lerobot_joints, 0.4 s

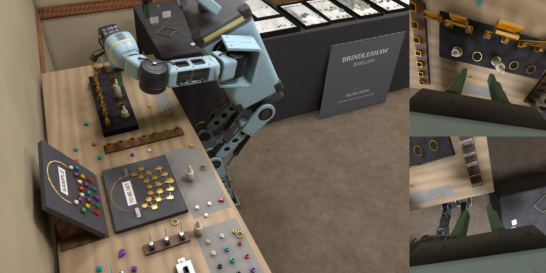R joints 154 70 -94 127 -62 105 -128, 350 -310 278, 1 1 -100, 15 -99 -1, 40. L joints 125 23 -88 92 98 -95 79, 512 80 171, -2 0 -100, 16 -99 0, 48. Torso joints 394. Base. Camera 439 1396 1033, -17 -71 -68, -98 21 2
{"right_j1.pos": 153.9, "right_j2.pos": 69.8, "right_j3.pos": -94.0, "right_j4.pos": 126.9, "right_j5.pos": -61.5, "right_j6.pos": 105.1, "right_j7.pos": -127.9, "right_grip.pos": 36, "left_j1.pos": 125.4, "left_j2.pos": 23.1, "left_j3.pos": -87.7, "left_j4.pos": 91.9, "left_j5.pos": 98.5, "left_j6.pos": -95.4, "left_j7.pos": 78.8, "left_grip.pos": 43, "t1.pos": 394.5, "forward.pos": 0.0, "left.pos": 0.0, "turn_left.pos": 0.0}

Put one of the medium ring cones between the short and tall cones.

{"right_j1.pos": 154.3, "right_j2.pos": 69.6, "right_j3.pos": -93.7, "right_j4.pos": 126.6, "right_j5.pos": -61.2, "right_j6.pos": 105.4, "right_j7.pos": -127.9, "right_grip.pos": 36, "left_j1.pos": 125.6, "left_j2.pos": 40.3, "left_j3.pos": -87.7, "left_j4.pos": 105.8, "left_j5.pos": 99.0, "left_j6.pos": -96.0, "left_j7.pos": 75.6, "left_grip.pos": 44, "t1.pos": 391.9, "forward.pos": -0.1, "left.pos": 0.2, "turn_left.pos": 0.0}
